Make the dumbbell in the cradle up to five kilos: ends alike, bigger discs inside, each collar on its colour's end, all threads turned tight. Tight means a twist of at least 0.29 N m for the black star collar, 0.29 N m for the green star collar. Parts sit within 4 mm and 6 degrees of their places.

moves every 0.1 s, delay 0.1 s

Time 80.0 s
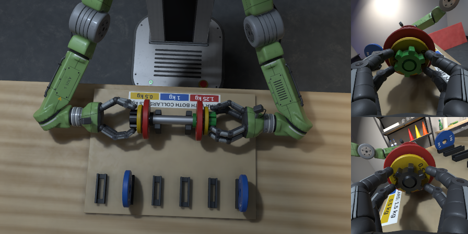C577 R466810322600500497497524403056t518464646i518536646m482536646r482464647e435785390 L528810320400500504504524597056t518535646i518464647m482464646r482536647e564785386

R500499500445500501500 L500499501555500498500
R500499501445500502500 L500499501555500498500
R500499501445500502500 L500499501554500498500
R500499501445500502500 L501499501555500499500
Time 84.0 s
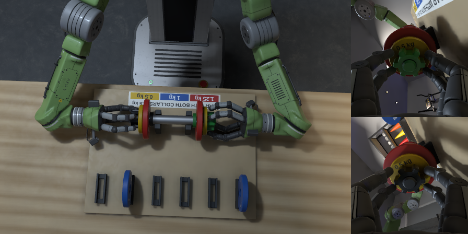C577 R467810322600500497502587550055t519464646i518535646m482536647r482465646e433771385 L527810320400500504499587450055t518535646i518464647m482465646r482535647e563794389

Lr500502500
Lm500498500
R500499501495500500500t500501500i500498500m500498500r500502500 L500500501505500500500t500500501i500501500m500501500r500499500
R500499501474500501500t500505499i500492499m500492499r500508499 L500500501525500499500m500501500r500499500
R499500501455500501500t500501500i500499500m500499500r500501500 L500499501545500499500
R500500501447500501500 L500499502554500499500t500499500
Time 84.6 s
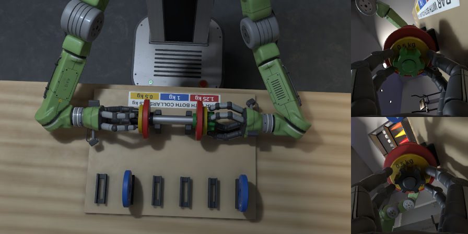C577 R467810322600500497501597525052t518465646i518533646m482533646r482467646e434774386 L527810320400501504500597475057t518537647i518464647m482464647r482536647e563793388

R500499501445500501500t500499500 L500499502555500499500
R500499501445500501500 L500499501555500499500
R500499501446500501500 L500500501554500499500
R500500501445500501500 L500499501554500498500
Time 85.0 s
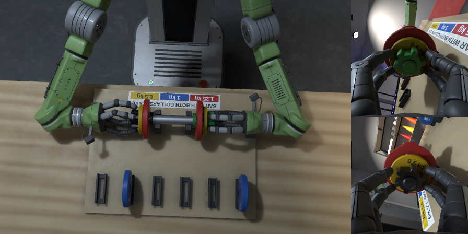C577 R467810322600500497499589454055t518464646i518536646m482536646r482464647e434779387 L527810320400500504501589546056t518536647i518464647m482464646r482536647e563791388

R500500501445500501500 L500499501555500498500
R500499501445500501500 L500500501555500499500
R500499501445500501500 L501500501555500499500
R500499501445501502500 L501499501555500499500
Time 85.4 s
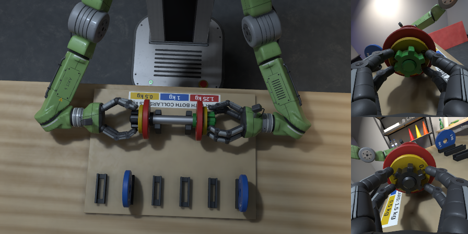C577 R466810322600500497497515401055t518464646i518536646m482536646r482464647e435785390 L527810320400500504503515599056t518536647i518464647m482464646r482536647e563787387

R500499501446501502500 L500499501554500499500
R500500502445500501500 L500499501554500498500
R500500501445499501500 L500499501555500498500
R500499501445500502500 L500499501555500499500
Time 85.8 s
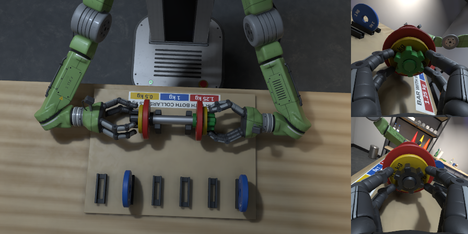C577 R466810322600500497498437423055t518464646i518536646m482536646r482464647e436789391 L527810320400500503503437577056t518536647i518464647m482464646r482536647e564783386

R500499501445500502500 L500499501554500499500
R500499501445500501500 L500499501555500498500
R500499501445500501500t500503500i500497500m500497500r500504500 L500500501555500498500t500496500i500503500m500503500r500497500
R500500501445500502500t500509500i500491500m500491500r500509500 L500499501554500498500t500491500i500509500m500509500r500491500
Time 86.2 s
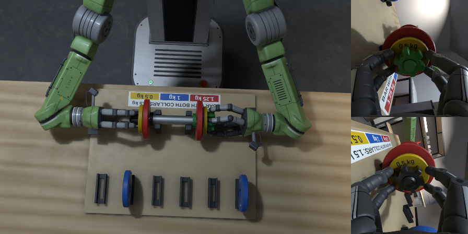C577 R466810322600500496500401485055t518464646i518536646m482536646r482464647e436791392 L527810320400500503501401515056t518536647i518464647m482464646r482536647e564779385

R500499501451500502500t500512500i500488500m500488500r500512500 L500499501549500499500t500488500i500512500m500512500r500488500
R500499501471500501500t500511500i500488500m500488500r500511500 L500499501529500499500t500489500i500512500m500512500r500488500
R500499501490500500500t500507498i500489497m500488497r500512496 L500499502509500499500t500494498i500508498m500507498r500492498
Rt500516493i500476490m500474489r500526489 L500499502501500500500t500486495i500521493m500520493r500479493
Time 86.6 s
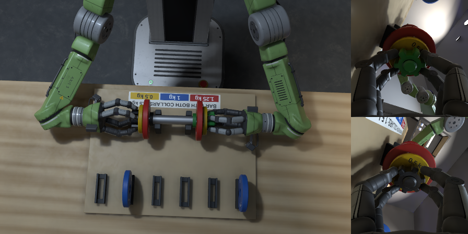C577 R466810322600501496502413549036t518474647i518526646m482527647r482475647e437793392 L527810320400500503498413450035t518525647i518474647m482474647r482527647e565773382

Rt500525488i500465481m500462480r500537480 Lt500479491i500531486m500528487r500470487
R500500501506500500500t500523490i500469485m500466483r500533483 L500500501494500500500t500478491i500532486m500530487r500468486
R499500501526500499500t500524489i500467483m500464481r500536481 L501500501474500501500t500473487i500538480m500537481r500461480
R499499501546500499500 L501499501454500501500t501472486i500539479m500537480r500460479
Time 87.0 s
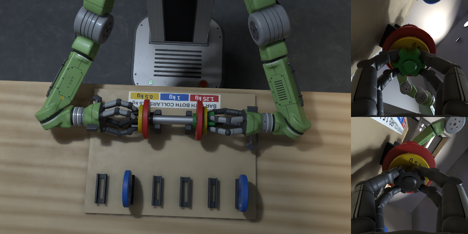C577 R467810322600500496502412548028t518477645i518521644m482524645r482478645e437793392 L527810320400500503498412452029t518522646i518477646m482478645r482524646e565774383

R499499501554500499500 L501499501445500501500m500537480
R499499501556500499500 L501499501444500501500t501473487
R499499501557500498500 L501500501444500502500
R499499501556501498500 L501500501444500502500
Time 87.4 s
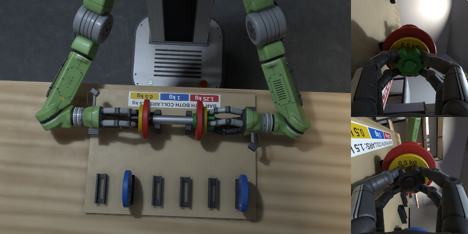C577 R467810322600501497500406465028t518477645i518521644m482523645r482478645e437790391 L527810320400500503501406534028t518521645i518477646m482478645r482523646e564780385

R499499501556500499500 L501499501443500501500
R499499501555500498500 L501499501444500501500
R499499501556501498500 L501500501444500502500
R499499501556500499500 L501500501444501502500
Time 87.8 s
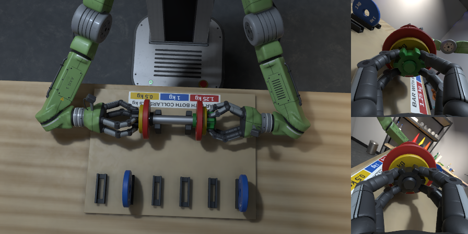C577 R467810322600500497497463407028t518477645i518521644m482524645r482478645e436787391 L526810320400500503503463593028t518521645i518477645m482478645r482523646e563785387

R499499501556500499500 L501499501444501502500
R499499501553501498500 L501499501447500502500
R499499501542501498500 L501499501458500501500
R499499501531500499500 L501499501469500501500
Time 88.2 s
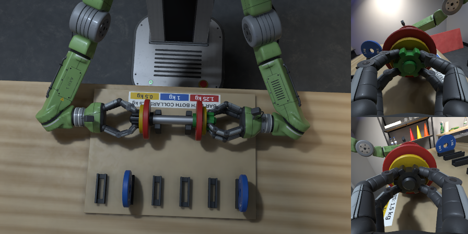C577 R468810322600500497497533406028t518477645i518521644m482524645r482478645e436784390 L526810320400499504503532595028t518521645i518477645m482478645r482523646e563788387

R499499501526500500500 L501500501474500501500
R499499500525500500500 L501500501474500501500
R499499500525500499500 L501499502474500501500
R499499500526500499500 L501499501474501501500
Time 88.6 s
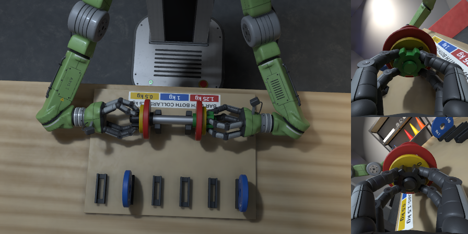C577 R468810322600500497498569427028t518477645i518521644m482523645r482478645e435781389 L526810320400500503502569573028t518521645i518477645m482478645r482523646e563790388

R499499501525501499500 L501499501475501500500
R499499501525501500500 L501500501475500500500
R499499501525500500500 L501500501474500501500
R499499501525500499500i499467484m499464482r499535483 L501500501474500501500
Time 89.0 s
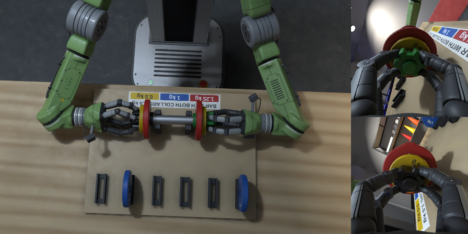C577 R468810322600500497499593462028t517477645i518521644m482524645r482479645e435778387 L526810320400500504501592538028t518521645i518477646m482478645r482523646e563791388

R499499500526500499500 L501499502474501501500
R500499501497500500500i499471485m499461481r499531484 L500499501503500500500t501476488i499542478m499536481r499459478
Rt503527489i499473486m499459480r499529485 Lt500480490m499532483
Ri499471485m499462481r499533483 Li500544477r500456476
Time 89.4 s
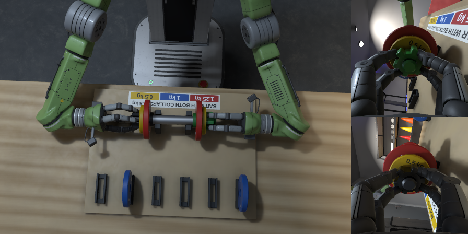C577 R468810322600499497500597475027t517476645i518519644m482525645r482479645e435777387 L526810320400500504501596527027t520517644i518474646m482481644r482526646e563791388

Ri499470485m499462481r499533483 L500499503i500543478r500457477
Ri499470485m499462481r499533483
Ri499470485m499462481r499533483
Ri499470485m499462480r499533483 L500499503498500500500
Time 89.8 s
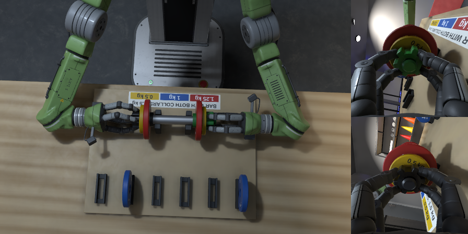C577 R468810322600499497500596471027t517476645i518520644m482525645r482479645e435777387 L526810320400500503501595530027t520517644i518474646m482481644r482526646e563791388

R500499502504500500500i499470485m499462480r499533483 L500499503495500500500
R500499502508500500500i498470485m499462480r498533483 L500499503491500500500
R500499502509500500500i498470485m498462480r498533483 L500499503489500500500
R500499502509500500500i498470486m498461481r498532484 L500499503490500500500
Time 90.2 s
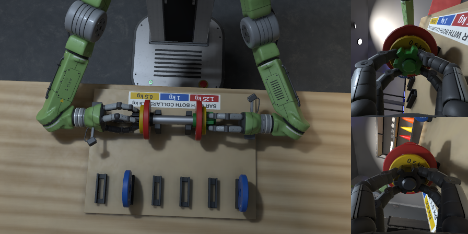C577 R468810322600499497500598478027t517476645i518519644m482525645r482480644e435776387 L526810320400500503500597522028t520517644i518474646m482482644r482526646e562792388

R500499502507500500500i498471486m498461481r498531485 L500500503492500500500t498480491r500456476
Ri498472486m498460481r498530485 L500500503t497480491i500544477m500530484r500457477
Ri498472486m498460480r498530485 Lr500456476
Ri498472486m498460480r498530485
Ri498472486m498460480r498530485 L500499502500500500500
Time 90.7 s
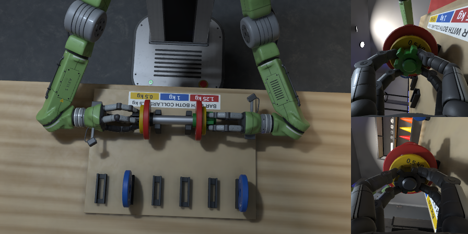C577 R468810322600500497500599483027t517475645i518519644m482527645r482481644e434776387 L526810320400500503500598518028t521517644i518472646m482484644r482526646e562792389

R500500502504500500500i498472486m498460480r498530485
Ri498471486m498459479r498530485
Ri498472486m498459479r498530485
Ri498472486m498459479r498530485 L500499501500500500500i501545477m501530484r501457476
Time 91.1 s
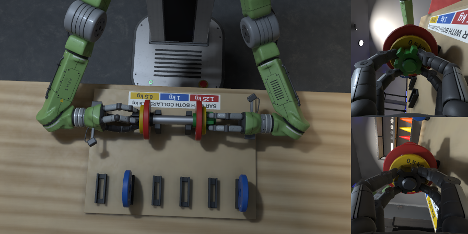C577 R468810322600500497500599484027t517475645i518519644m482526645r482481644e434776387 L526810320400500503500598521028t521517644i518473646m482483644r482526646e562792388

Ri498472486m498459479r498530485 Li501545477m501530484r501457476
Ri498472486m498459479r498530485 L500499502i501544477m501530484r501457476
Ri497472486m498459479r497530485 Li501544477m502530484r501457476
Ri497472486m498459479r497530485 Li502544477m502530484r502457476
Ri497472486m497459479r497530485 L500499501500500500500i502544477m502530484r502457476
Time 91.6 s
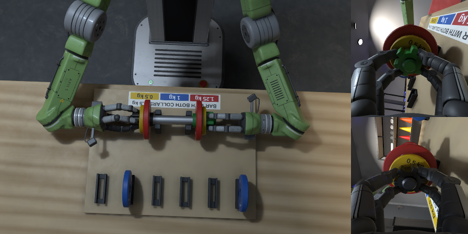C577 R468810322600500497500599485027t517475645i518519644m482526645r482481644e434776386 L526810319400500503500597523028t521517644i518473646m482483644r482526646e563792388

Ri497472486m497459479r497530485 Li502544477m502530484r502457476
Rt502526488i497471486m497460479r497530485 Li502544477m502530484r502457476
Ri497472486m497460479r497530485 Li502544477m502530484r502457476
R500499502501500500500t501516494i498482493m498474490r498519493 L500499502496500500500t498488495i501529489m501519492r501472488
Rt500503499i500497499m500495499r500504499 L500499503492500500500t500498499i500506499m500504499r500495499
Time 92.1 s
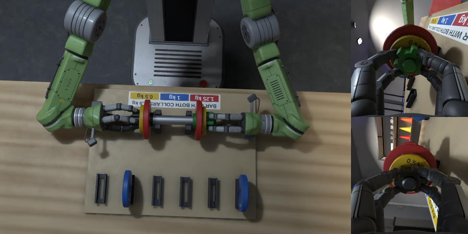C577 R468810322600500497500599485027t517476645i518519644m482526645r482480644e434776386 L526810319400500503501597524028t521517644i518473646m482483644r482526646e563792388

R500499502500500500500t500499500i500501500m500501500r500499500 L500500504491500500500t500501500i500499500m500499500r500501500
Rt500499500m500501500r500499500 Lt500502500m500498500
R501499502500500500500t500499500i500501500m500501500r500498500 Lt499503500i500501500m500497500r500501500
R501499502499500500500t500498500i500502500m500501500r500498500 L500500502500501500500t499504501i500501500m500497500
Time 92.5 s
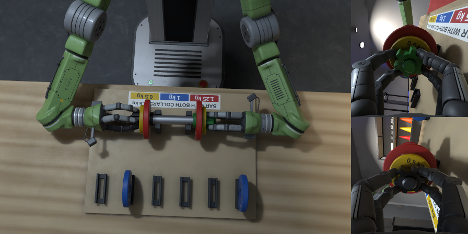C577 R468810322600499497500599484032t517473645i518521644m482529645r482478645e434776387 L526810320400500503501599517033t521517644i518469647m482482645r482529646e562792389

Rt501492501i500511501m500507501r500489501 Lt499513502i500496500m500488501r500506500
R500499501499500500500t501487501i500518501m500512501r500485501 L500499501501500500500t499522502i500489499m500479501r500512499
R497499501498500500500t501490501i500517501m500510501r500487501 L503499501t498525502i500487499m500476501r500513500
R489499501497501500500t501496501i500509501m500504500 L511499501502499500500t497518501i500493500m500478501r500506500
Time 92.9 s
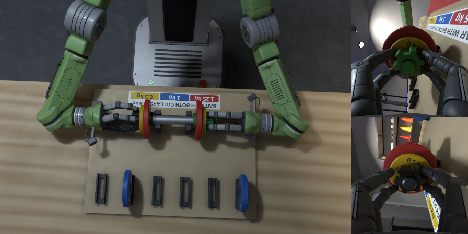C577 R468810322600499497500598482053t517464646i518533646m482536646r482468646e435776387 L526810320400500504501598518054t520533646i518463646m482469646r482537646e563792388

R481497502496502501500t501499501i500503501m500501500r500495501 L519497502504499499500t498503500i500499500m500491500
R475493504495501504500t501494500i500506500m500506500r500491500e492502504 L525492503506498497500t499501500i500496500m500497500r500504500
R474488507493501507500t500488500i500511500m500512500r500486500e493499508 L526487505507497495500t500505500i500491500m500496500r500509500
R478482508492501510500t500483500i500516500m500516500r500483500 L522481507508497491500t500512500i500485500m500490500r500515500e504493507
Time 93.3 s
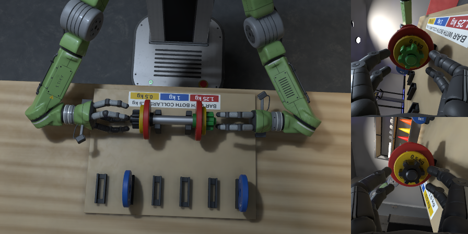C577 R459808323600504495495597476066t518459647i518541646m482541646r482459647e432776388 L535808321400503501503597526070t518543646i518457646m482455646r482542646e565791388

R483478509492500513500t500482500i500519500m500518500r500481500 L517478508509497488500t500516500i500482500m500485500r500518500
R488479508493499512500t500486500i500515500m500514500r500486500 L513481508508497488500t500515500i500485500m500485500r500515500
R489479507493499511500 L512481506507498490500i500492500r500509500
R489481507493500511500 L511481505508498491500
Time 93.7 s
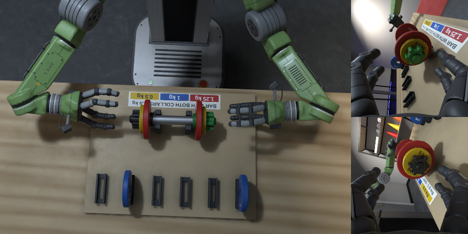C577 R451800326598521493478591465106t518439647i518561647m482561647r482439647e432771393 L543800323402520497518591537107t518561647i518438647m482440646r482561647e566787392

R489480507493500511500 L512478507508498489500
R490481507494499510500 L511478507506498489500
R492486506496499508500 L508483506505498492500
R496492504498500504500 L505490503503499496500
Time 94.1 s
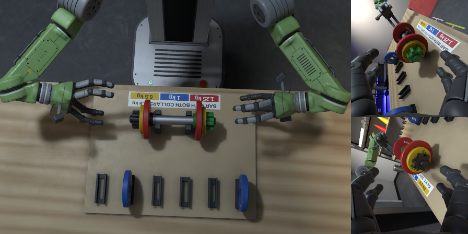C577 R447792329593536491464583456110t518437647i518563647m482562647r482438647e433763397 L547792326406535497529583548111t518563646i518437647m482437646r482563647e567766394

R499496502499500501500 L502496501501500498500
R500499500
hold
hold
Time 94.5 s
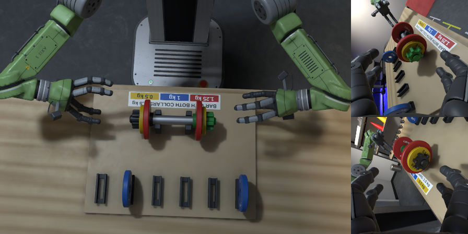C577 R446791329592537490462581455110t518437647i518563647m482562647r482438647e433761398 L548791326407538497531581550111t518563646i518437647m482437646r482563647e566762394

hold
hold
hold
hold
hold
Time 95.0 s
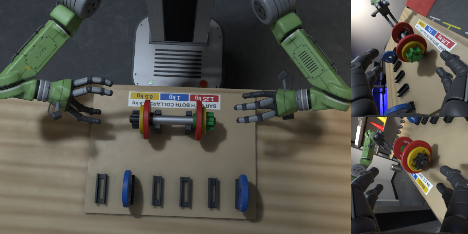C577 R446791329592537490462581455110t518437647i518563647m482562647r482438647e433761398 L548791326407538497531581550111t518563646i518437647m482437646r482563647e566762394

hold
hold
hold
hold
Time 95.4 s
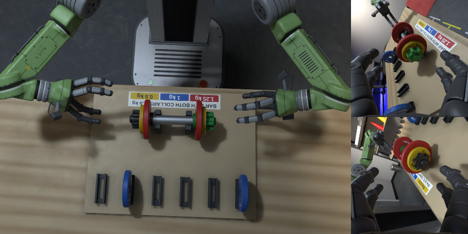C577 R446791329592537490462581455110t518437647i518563647m482562647r482438647e433761398 L548791326407538497531581550111t518563646i518437647m482437646r482563647e567762394

hold
hold
hold
hold
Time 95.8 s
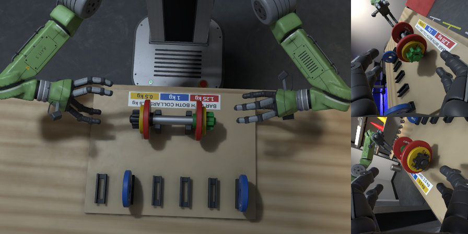C577 R446791329592537490462581455110t518437647i518563647m482562647r482438647e433761398 L548791326407538497531581550111t518563646i518437647m482437646r482563647e567762394

done
